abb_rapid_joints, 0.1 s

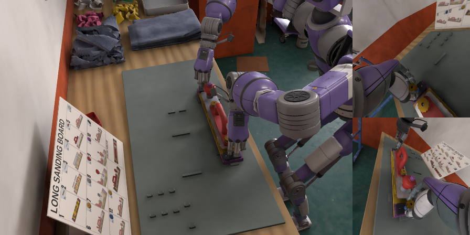R joints 136 72 -126 126 85 -34 -3, 425 -187 65, 0 0 -100, 58 82 0, 21, tips 15 29 125, 24 64 126, 6 65 126, -10 40 66. L joints 127 35 -114 122 73 -105 162, 431 180 67, 0 0 -100, -26 -96 0, 20, tips 15 -28 124, 24 -63 126, 6 -63 126, -10 -40 66. Torso joints 395. Base. Camera 695 855 915, -9 -71 -70, -98 19 -7
T_ROB_R: MoveAbsJ [136.3,71.9,-125.7,125.6,84.9,-34.2,-2.8], vmax, fine, tool0;
T_ROB_R: g_MoveTo 20.5;
T_ROB_R: Set_thumb [14.9,28.8,124.6];
T_ROB_R: Set_index [24.1,63.8,125.6];
T_ROB_R: Set_middle [5.9,64.8,125.9];
T_ROB_R: Set_ring [-9.8,40.2,65.8];
T_ROB_L: MoveAbsJ [127.2,35.2,-114.3,122.1,73.4,-105.0,161.5], vmax, fine, tool0;
T_ROB_L: g_MoveTo 20.1;
T_ROB_L: Set_thumb [15.4,-27.6,124.4];
T_ROB_L: Set_index [24.0,-62.7,125.7];
T_ROB_L: Set_middle [6.3,-62.7,125.6];
T_ROB_L: Set_ring [-9.9,-40.1,65.9];
Set_torso [394.7];
Set_base [0.0,0.0,0.0];

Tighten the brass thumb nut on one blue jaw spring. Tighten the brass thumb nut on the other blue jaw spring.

T_ROB_R: MoveAbsJ [129.5,73.1,-120.0,129.5,66.5,-37.6,21.4], vmax, fine, tool0;
T_ROB_R: g_MoveTo 2.8;
T_ROB_R: Set_thumb [16.9,47.5,118.5];
T_ROB_R: Set_index [22.1,51.7,122.1];
T_ROB_R: Set_middle [5.9,52.2,121.3];
T_ROB_R: Set_ring [-9.8,40.2,63.3];
T_ROB_L: MoveAbsJ [127.0,37.5,-116.0,126.2,65.9,-102.2,153.3], vmax, fine, tool0;
T_ROB_L: g_MoveTo 2.8;
T_ROB_L: Set_thumb [17.2,-47.8,118.6];
T_ROB_L: Set_index [21.9,-54.3,122.9];
T_ROB_L: Set_middle [6.3,-52.9,121.7];
T_ROB_L: Set_ring [-9.9,-40.1,63.5];
Set_torso [399.9];
Set_base [0.0,-0.1,0.0];
